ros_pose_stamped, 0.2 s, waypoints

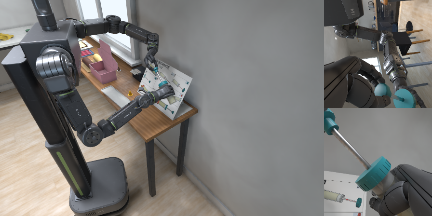R 569 -65 1103, 63 57 -54, 73 -17 67, 0, tips 13 31 101, 17 47 103, 4 35 98, -10 41 100, -24 54 91. L 504 25 1206, 27 -77 -58, 87 46 -20, 22, tips 14 -20 105, 20 -53 106, 6 -56 105, -8 -35 47, -18 -35 43. Base. Camera 283 -918 1725, 21 74 -64, 96 -27 0
right_pose: {position: {x: 0.5693, y: -0.0650, z: 1.1030}, orientation: {x: 0.597, y: 0.641, z: 0.480, w: 0.042}}
right_gripper: {position: 0.0000}
right_thumb: {thumb_x: 0.0133, thumb_y: 0.0309, thumb_z: 0.1013}
right_index: {index_x: 0.0168, index_y: 0.0469, index_z: 0.1029}
right_middle: {middle_x: 0.0042, middle_y: 0.0349, middle_z: 0.0982}
right_ring: {ring_x: -0.0105, ring_y: 0.0408, ring_z: 0.1003}
right_little: {little_x: -0.0236, little_y: 0.0536, little_z: 0.0913}
left_pose: {position: {x: 0.5040, y: 0.0253, z: 1.2057}, orientation: {x: 0.420, y: 0.782, z: -0.310, w: 0.341}}
left_gripper: {position: 0.0218}
left_thumb: {thumb_x: 0.0136, thumb_y: -0.0199, thumb_z: 0.1045}
left_index: {index_x: 0.0204, index_y: -0.0527, index_z: 0.1056}
left_middle: {middle_x: 0.0055, middle_y: -0.0557, middle_z: 0.1050}
left_ring: {ring_x: -0.0080, ring_y: -0.0354, ring_z: 0.0474}
left_little: {little_x: -0.0182, little_y: -0.0349, little_z: 0.0431}
base: {forward: 0.0000, left: 0.0000, turn_left: 0.000}

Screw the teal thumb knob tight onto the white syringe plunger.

right_pose: {position: {x: 0.5684, y: -0.0646, z: 1.1042}, orientation: {x: 0.597, y: 0.642, z: 0.479, w: 0.043}}
right_thumb: {thumb_x: 0.0134, thumb_y: 0.0513, thumb_z: 0.0927}
right_index: {index_x: 0.0174, index_y: 0.0382, index_z: 0.1007}
right_middle: {middle_x: 0.0042, middle_y: 0.0329, middle_z: 0.0974}
right_ring: {ring_x: -0.0098, ring_y: 0.0397, ring_z: 0.0999}
right_little: {little_x: -0.0229, little_y: 0.0523, little_z: 0.0913}
left_pose: {position: {x: 0.5065, y: 0.0221, z: 1.2029}, orientation: {x: 0.652, y: 0.605, z: -0.183, w: 0.420}}
left_gripper: {position: 0.0067}
left_thumb: {thumb_x: 0.0150, thumb_y: -0.0445, thumb_z: 0.0966}
left_index: {index_x: 0.0186, index_y: -0.0411, index_z: 0.1017}
left_middle: {middle_x: 0.0051, middle_y: -0.0438, middle_z: 0.1002}
left_ring: {ring_x: -0.0081, ring_y: -0.0355, ring_z: 0.0472}
left_little: {little_x: -0.0180, little_y: -0.0350, little_z: 0.0432}
base: {forward: -0.0003, left: 0.0000, turn_left: 0.000}
